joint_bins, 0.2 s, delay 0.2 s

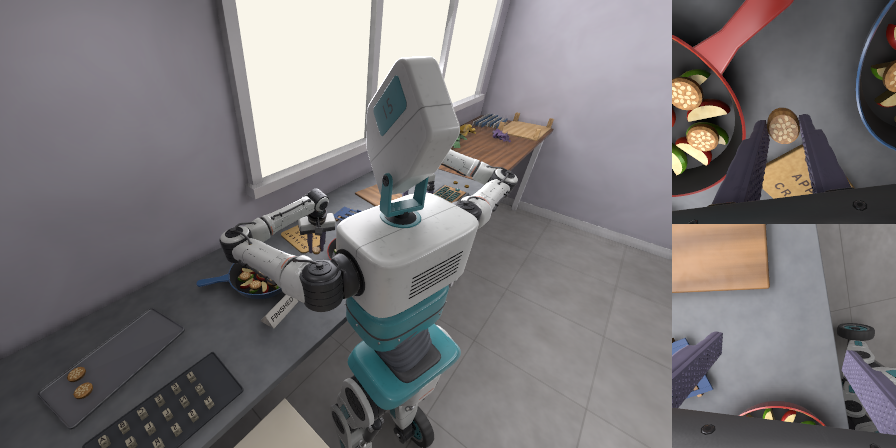R joints 87 80 -72 108 -86 104 126, 389 -423 1038, 1 0 -100, -99 13 -1, 128. L joints 83 22 -84 105 73 -89 -117, 458 30 949, 21 -6 -98, 31 95 1, 33. Torso joints 393. Base. Camera -372 480 1718, 69 -45 -57, -55 -84 0

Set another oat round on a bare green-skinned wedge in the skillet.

128 128 128 128 128 128 128 255 129 93 127 91 127 131 116 62 128 128 128 128
